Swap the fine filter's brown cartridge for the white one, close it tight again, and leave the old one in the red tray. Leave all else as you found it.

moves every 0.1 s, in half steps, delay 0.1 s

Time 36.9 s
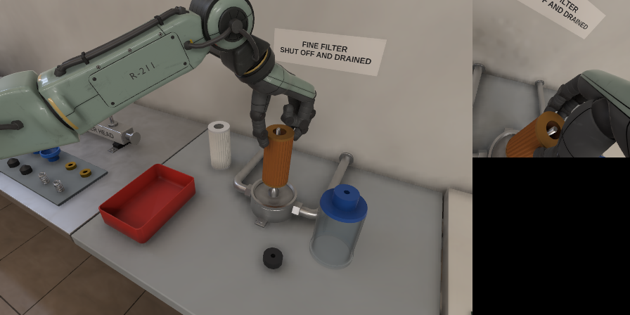C536 R518572373501600501587499549048t519522648i531589650m508590650r487550569e419536316

R500394500r500501499
R498396499
R495400502
R486410503
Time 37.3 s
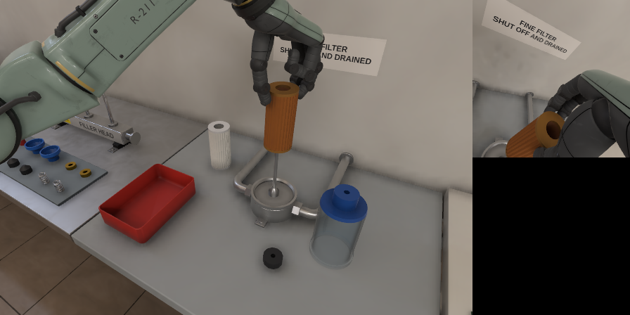C536 R518549373501600501587499549048t519522648i531589650m508590650r487551567e426534320

R465438505499488502500
R443470506499476502500
R425498508499468502500
R412516509499464502500
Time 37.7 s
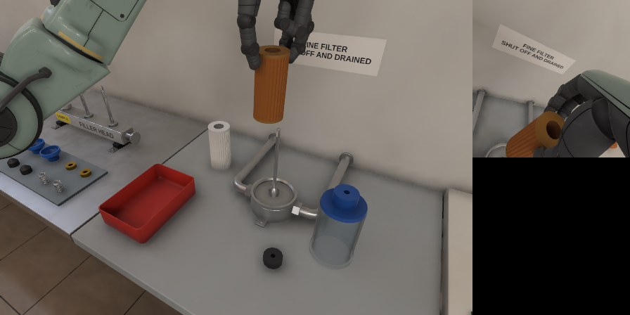C536 R510536374501600501582499557048t519522648i531589650m508590650r487551567e429533322

R407522509500464500500
R407524509499464502500
R407524511499464502500
R407526511501464503500
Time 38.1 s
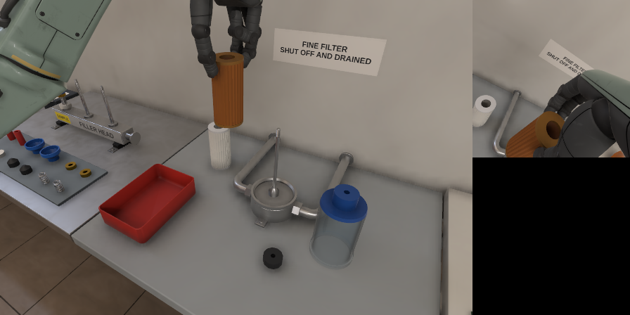C536 R490540376501600500564499577048t519522648i531589650m508590650r487551567e417537316

R409528510501462503500
R416528508499462502500t503520496
R425532508499464502500
R434538507501466503500
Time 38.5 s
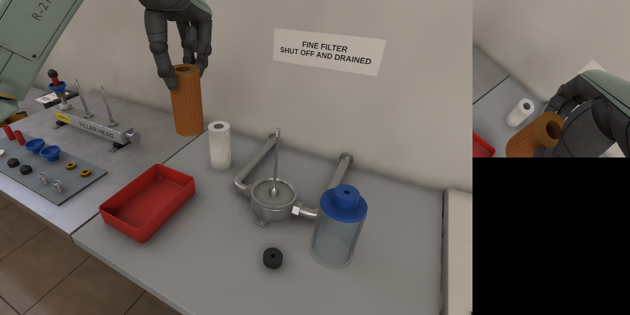C536 R471545378501600500539499592048t520522649i531589650m508590650r487551567e405539310

R440548508501468503500
R448556506501470503500
R456572506502474501500
R466588503500478500500
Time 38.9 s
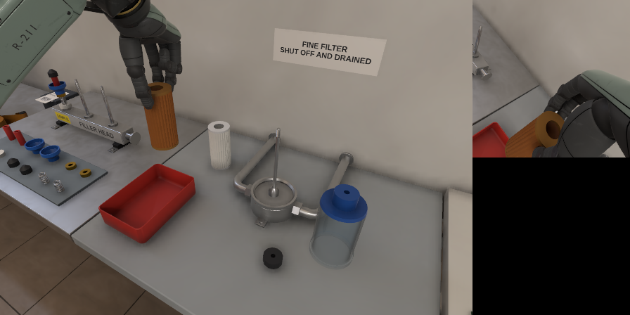C536 R457556380500600500516500599048t521522649i531590650m508590650r487551567e396539304

R480598500500480500500
R493600501502480501500
R500596500500482500500
R501586498500484500500t500520496
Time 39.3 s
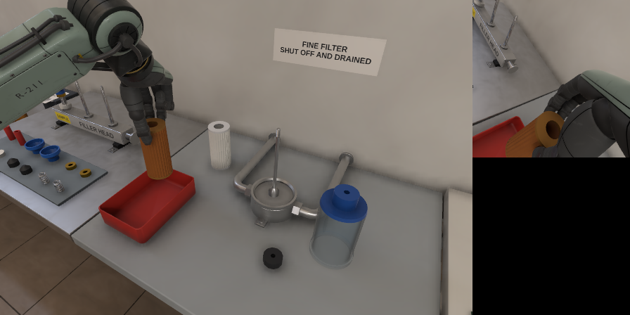C536 R452577380500600501499499600048t521522649i531590650m508590650r487551567e390538300

R500562500500488500500
R500540500500494500500
R500528500
R498522499
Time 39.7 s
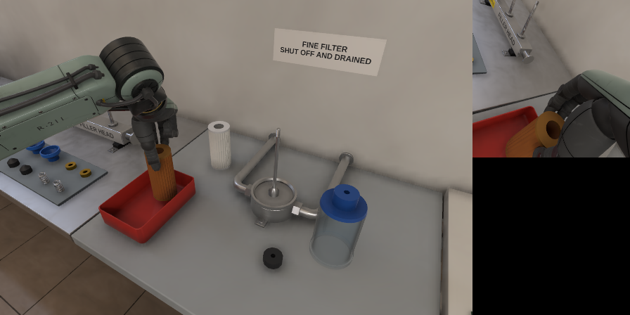C536 R452592380499600500489500599048t520522649i531589650m508590650r487551567e391538301

R498512499
hold
hold
Rt501510499i499495500m500495499
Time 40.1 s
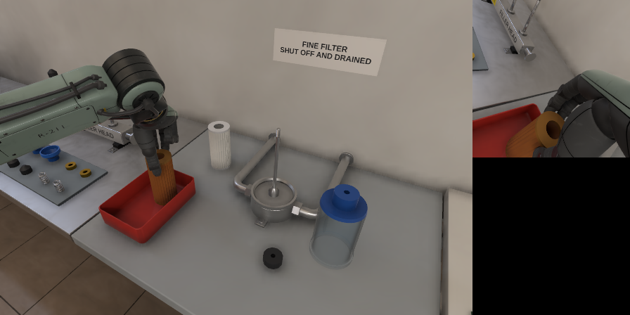C536 R452595380500600501490499599049t520522649i531590650m508590650r487551567e391538301

R502500501t500499500i500499500m500499500
R500500500500500500500i500501500m500501500
hold
Rt500501500i500501500m500501500
R500498500
R500484500t500497500i500504500m500504500
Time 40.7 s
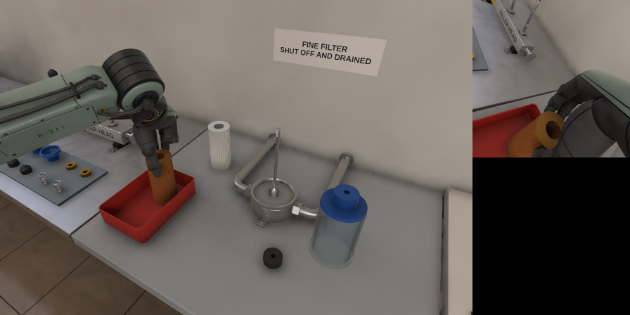C536 R452595380500600501490499599052t520520649i531591650m508591650r487551567e391538301

R500466500t500493500i500508500m500509500r500498504
R500442500t499489500i500511500m500511500r500497507
R503422503i500509500m500509500r500498509
R515416517r500499507
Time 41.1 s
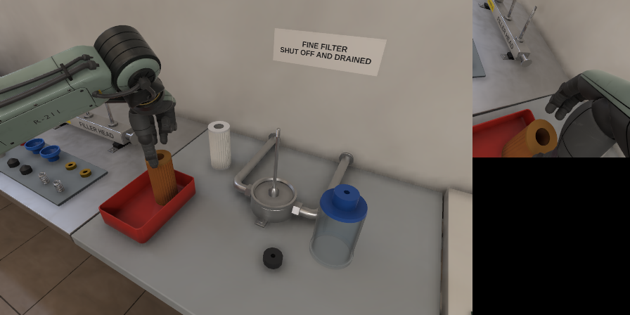C536 R452585380500600501490499599070t520512649i531600650m508601650r487549572e391538301

R531426535r500500505
R551454554r500500503
R565486568
R569500574r500500501
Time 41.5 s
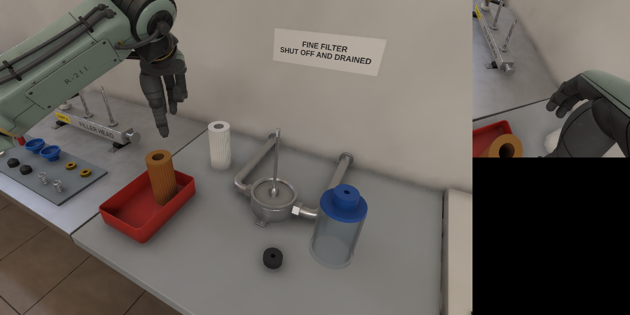C536 R461572389500600500489500599076t519508649i531604650m508604650r487548579e401539308

R567504574
R561506567
R553508559
R540508545503508499500
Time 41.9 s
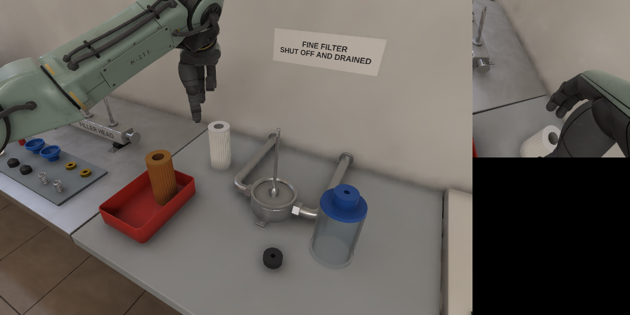C536 R475573405499600500489500599076t519508649i531604650m508604650r487548579e417536321

R525508528503516499500
R515510515501526498500
R511508511501532498500
R507508509501534498500
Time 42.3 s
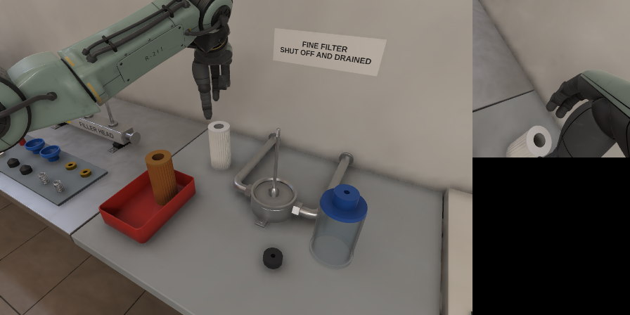C536 R481575411499600500504500600076t519508649i531604650m508604650r487548579e421534326

R507510509501536498500
R508512508501536498500
R508510508501534498500
R506510507501534498500
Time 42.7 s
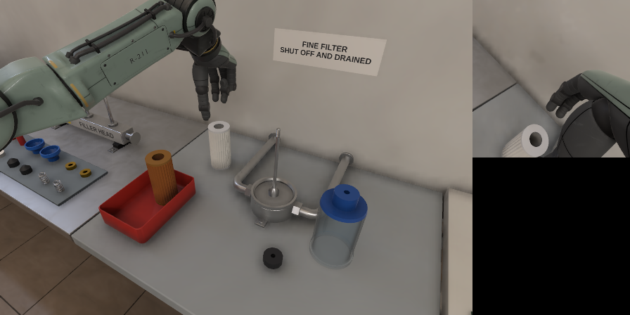C536 R482577413500600500531500595076t519508649i531604650m508604650r487548579e417536324

R504512506501534498500
R504512506500534500500
R506510507500534500500
R506510507501532498500
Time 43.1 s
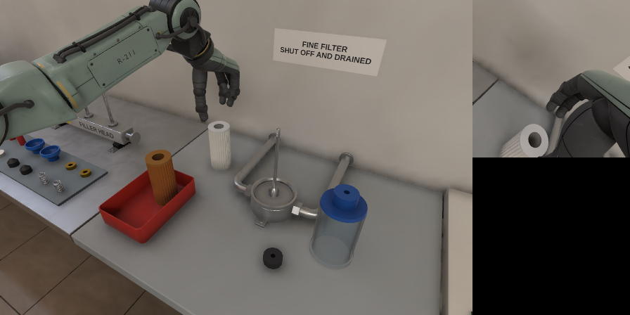C536 R484580414500600501556500583076t519508649i531604650m508604650r487548579e414536323

R504510506501526498500
R501506503500516500500
hold
hold
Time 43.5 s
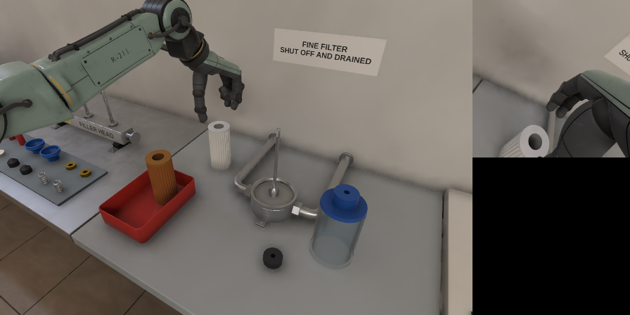C536 R484581415500600501569499573076t519508649i531604650m508604650r487548579e413536324

hold
R501516498
R501532498t500502500i500498500m500498500
R500546500i500499500m500499500
R500554500t501507500i499496500m500496499r500500498
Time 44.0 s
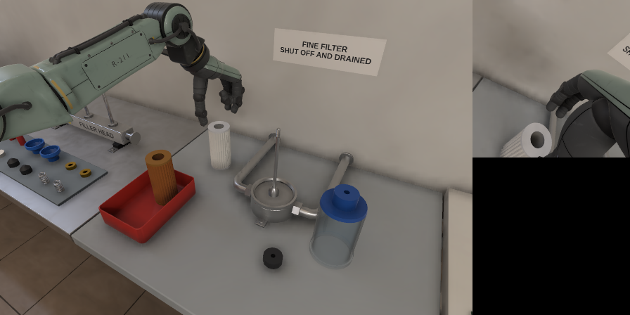C536 R484585415500600501568499573076t519509649i531603650m508604650r487548579e413536323

R500548500t500502500i500497500m500497500r500500501
R500534500t500504500i500494500m500494500r500500501
R500518500t500506500i500492500m500493500r500500501
Rt500509500i500490500m500490500
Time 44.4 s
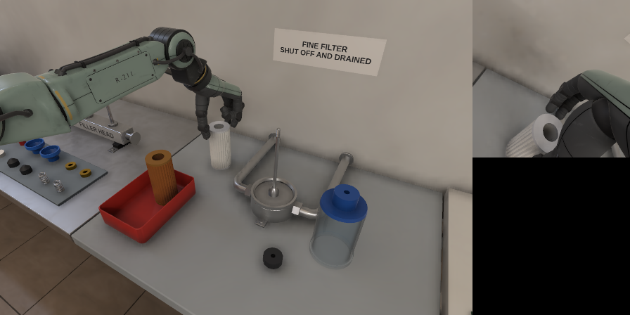C536 R485595415500600501568499573067t520513649i531599650m508600650r487548580e413536323

Rt500511500i500495500m500490500
Rt500503500i500495500m500495500
Rt500499500i500499500m500499500
Rt500507499i499495500m500497499r500500498
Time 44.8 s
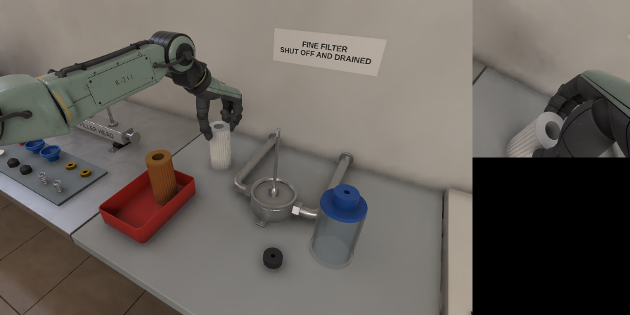C536 R484596415500600501568499573051t520520649i531590650m508590650r487548580e412536323

Rt501516497i499493499m500493498r500500496
Rt501521496i499491498m500491497
Ri499491498r500500496
Rt501520496i499488498m500489497r500500497
R500496500r500500497
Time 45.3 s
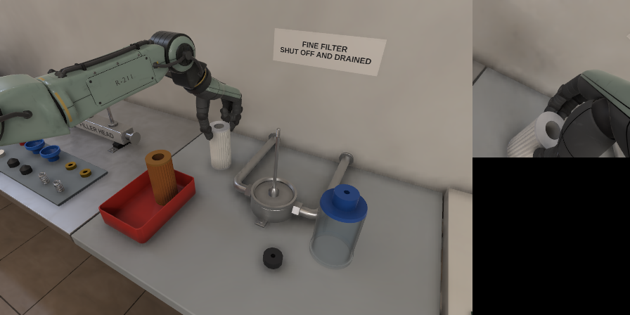C536 R484596415500600501568499573048t520522648i531590650m508589649r487548575e412536323

R500482500r500501497
R500464500
R500438500t502521496r500501497
R500414500
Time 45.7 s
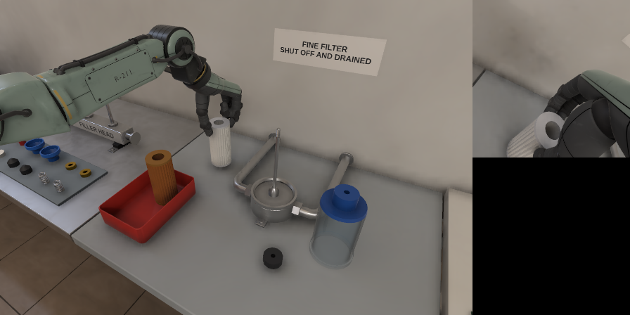C536 R484592415500600501568499573048t519522648i531589650m508589649r487549572e412536323

R500400500r500501497
R501396498
R503394497
R508394492r500501499
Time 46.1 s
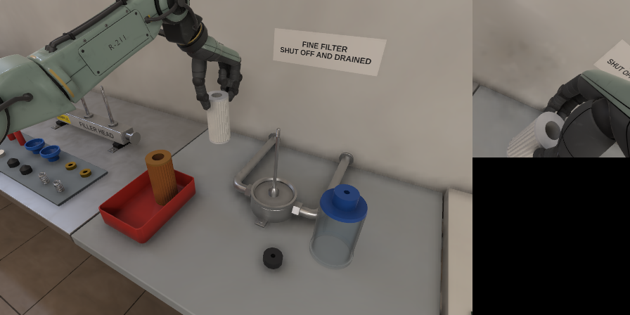C536 R484571415501600501568499573048t520522648i531589650m508589649r487550568e414536325

R517400481
R527406468
R541422450497508501500
R551440435497518501500
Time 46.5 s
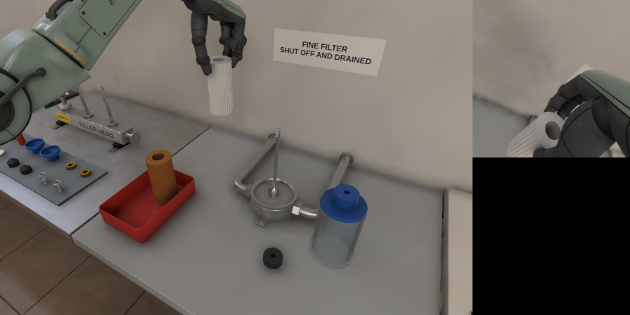C536 R488549411501600501568499573048t520522648i531589650m508589649r487551567e420534329

R560462425499520502500
R564478420500520500500
R565488419498520499500
R563494418498518499500
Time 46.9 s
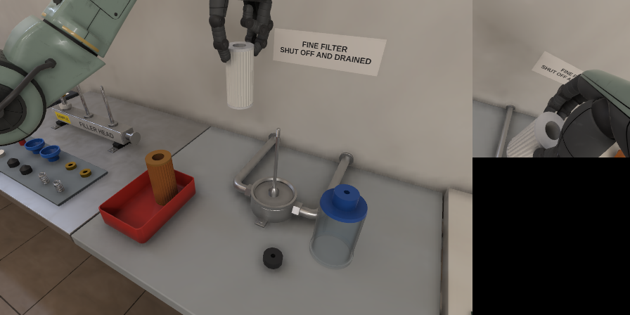C536 R501539395500600501578499562048t520522648i531589650m508589649r487551567e426533328

R561496422498516499500
R556498428498514499500
R542498446500512500500
R527498466500508500500
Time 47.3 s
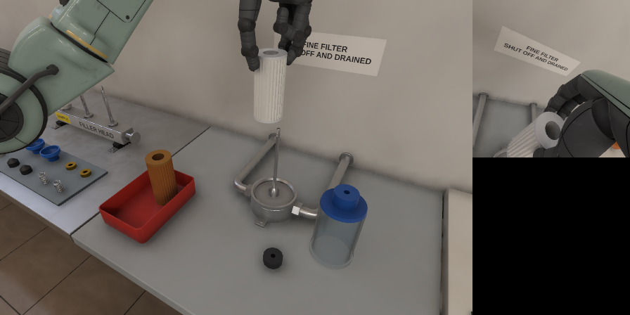C536 R514539377500600501585500552048t520522648i531589650m508589649r487551567e430532324

R512498486
hold
hold
hold
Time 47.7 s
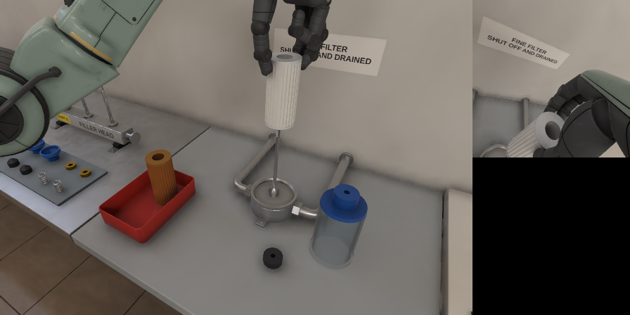C536 R518538373500600501587500549048t520522648i531589650m508589649r487551567e432532323

R498512499
R498530499
R498552499
R499568502
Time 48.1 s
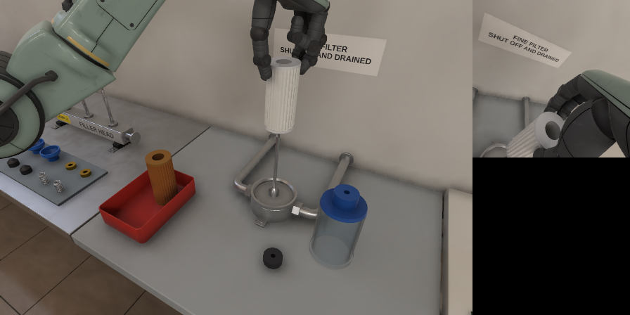C536 R518542373500600501587500549048t520522648i531589650m508589649r487551567e430533322

R499582502
R498590499
R498594499
R498594499
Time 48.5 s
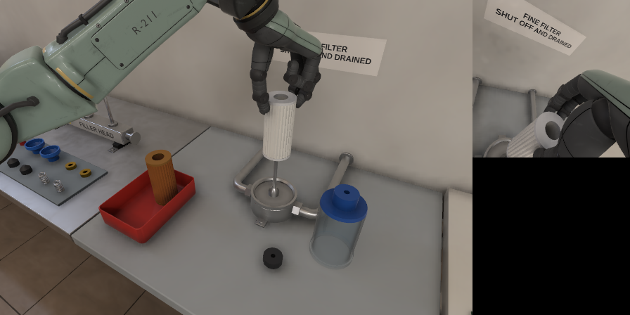C536 R518559373500600500587500549048t520522648i531589650m508589649r487551567e423535318

R500584500
R500572500
R498558499
R498542499
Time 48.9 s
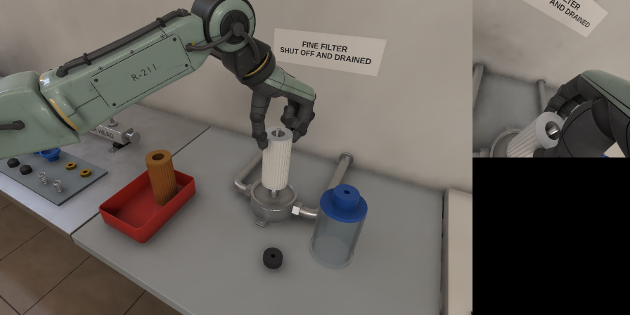C536 R518578373500600500587500549048t520522648i531589650m508589649r487551567e418536316

R500528500
R500520500
R500512500
hold
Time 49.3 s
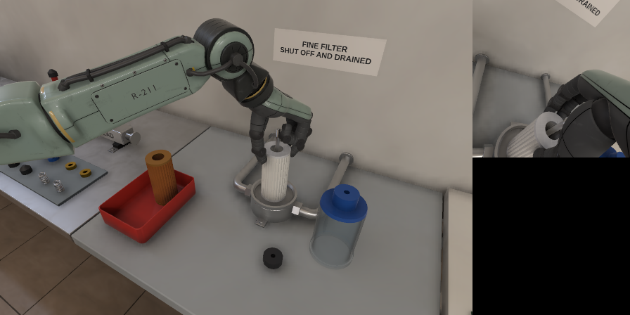C536 R517586373500600501587500549048t520522648i531589650m508589649r487551567e417537315

hold
R500502500t501511499i499494499m500495499
R500500500t499500500i500499500m500499500
Rt500499500i500501500m500501500
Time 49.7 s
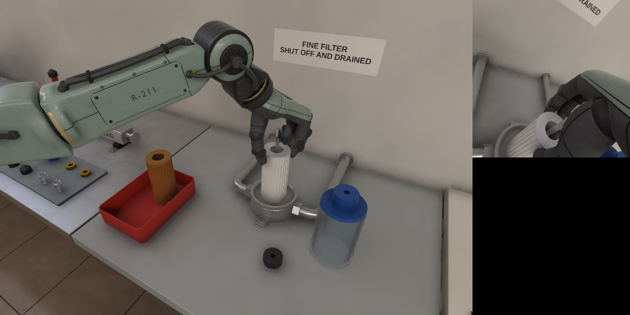C536 R517586373500600501587499549049t519521649i531589650m508589649r487551567e417537315

hold
Rt501500500i500501500m500501500
R500498500t500501500
R500484500t500497500i500504500m500504500
R500464500t500496500i500506500m500506500r500498504
R500438500i500505500m500505500r500497507
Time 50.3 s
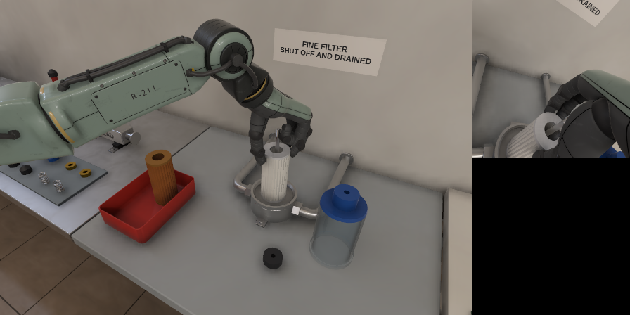C536 R517584373500600501587500549054t519519649i531591650m508591650r487551567e417537315

R500416500t500499500i500502500m500502500r500498509
R503404497r500499507
R508408490t500501500r500500505
R530440465500504500500
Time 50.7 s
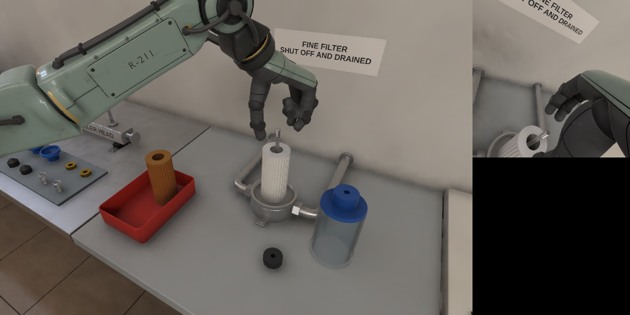C536 R518567372501600501587499549061t519516649i531596650m508596650r487548577e420536317

R554476438499510502500
R564500425499510502500r500500501
R566510421500510500500
R566514419498510499500
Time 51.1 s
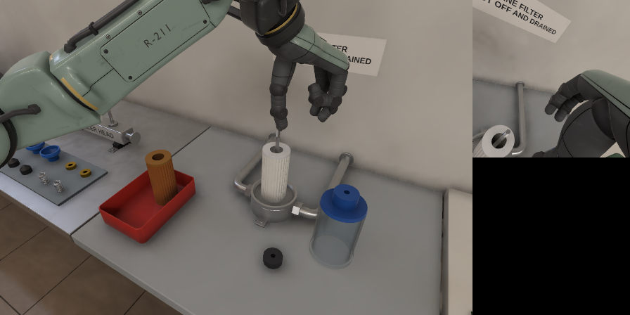C536 R527560361500600501589500545060t519516649i531596650m508596650r487548579e427534316

R562516424498510499500
R553530436498508499500
R541544448501506498500
R522544473501504498500
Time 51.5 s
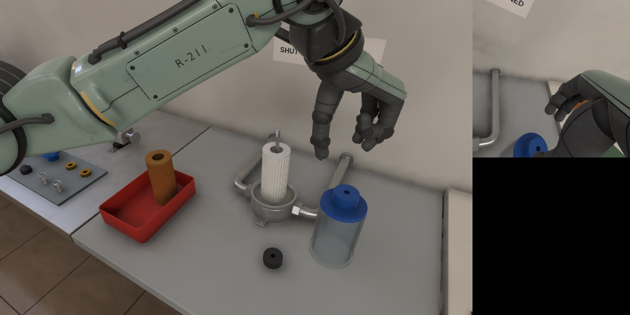C536 R541564344500600500592500538060t519516649i531596650m508596650r487548580e434532313

R506536492
R499520502
hold
hold
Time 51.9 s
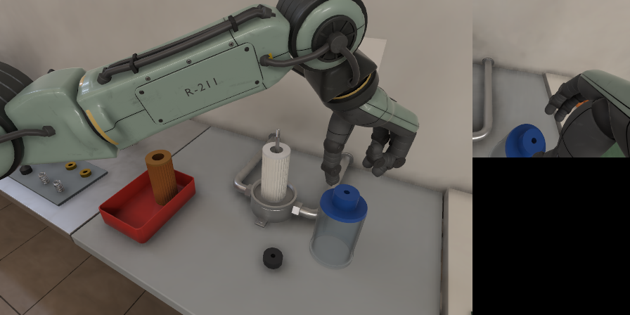C536 R544572341500600501593500537060t519516649i531596650m508596650r487548580e435532312

hold
R498516499
R497532501t500502500i500498500m500498500
R497546501t500503500i500499500m500499500
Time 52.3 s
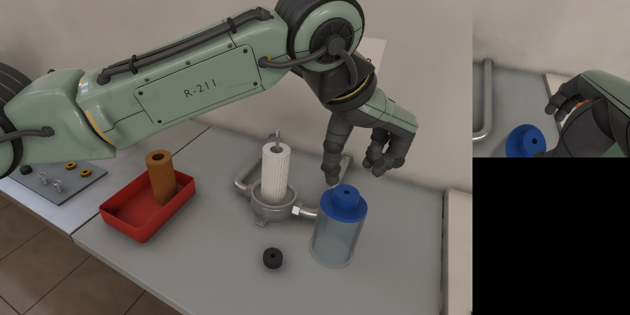C536 R544573341500600501593499537060t519517649i531596650m508596650r487548580e434532312

R499552502t501509499i499496499m500496499r500500498
R498546499t500502500i500497500m500498500r500500501
R498534499t500504500i500495500m500495500r500500501
R500518500t499505501i500493501m500493501r500500501
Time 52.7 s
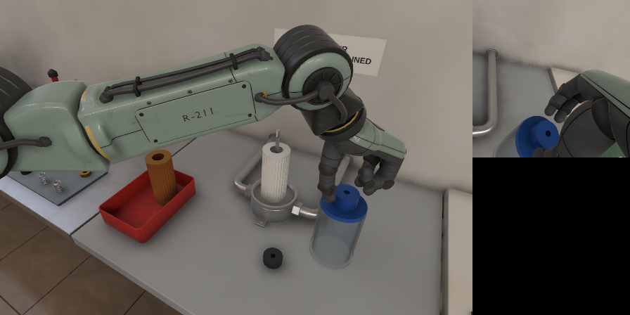C536 R544584341500600501593500537051t520522648i530593649m508593649r487548579e433533312

Rt500509500i500490500m500490500
Rt500510500i500489500m500490500
Rt501510498i500495499m500496499r500500498
Rt502520495i499492498m499493497r500500496
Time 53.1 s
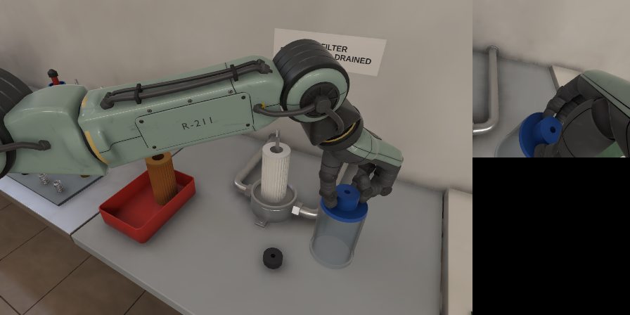C536 R544586341500600501593499537036t520528649i531583650m508584650r487548580e433533312

Rt503530490i498488496m499488495
Ri498487496r500500496
Rt502530491i498483496m500484495r500500497
Rt502529491r500500497
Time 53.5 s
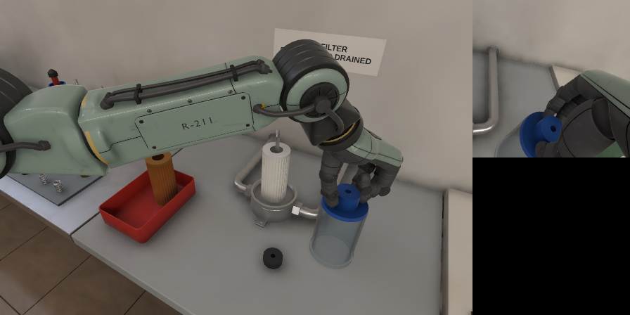C536 R544586341500600501593499537033t520531648i531584650m508584649r487548576e433533312

Rr500501497
R500498500r500501497
R500486500
R500468500r500501497
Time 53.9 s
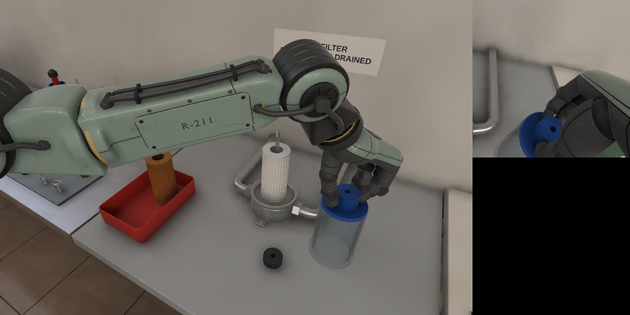C536 R544586341500600501593499537033t520531648i531583650m509583650r487549572e433533312

R500442500
R498420499
R500408500r500501498
R500404500
